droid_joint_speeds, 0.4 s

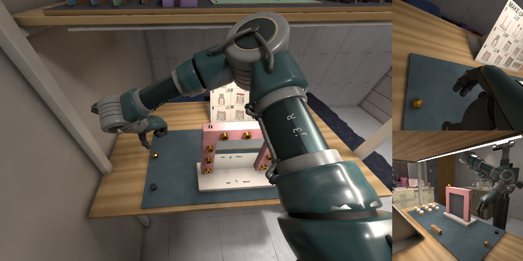R joints 113 11 -119 98 -100 86 -51, 547 8 161, -1 0 -100, 73 -69 -1, 52, tips 15 13 124, 23 80 125, 6 80 125, -10 40 66, -21 39 60. Torso joints 649. Base. Head -17 45. Camera 132 -25 593, 68 -21 -71, -29 -96 0

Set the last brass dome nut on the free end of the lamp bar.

[-0.50, -0.24, 0.01, -0.61, -0.19, 0.08, 0.11, 0.46, 0.000, 0.000, 0.000, 0.000, 0.000, 0.000, 0.000, 0.000, 0.000, 0.000, 0.000, 0.000, 0.000, 0.000, 0.000, 0.002, 0.000, 0.000, 0.000, 0.00, 0.00]
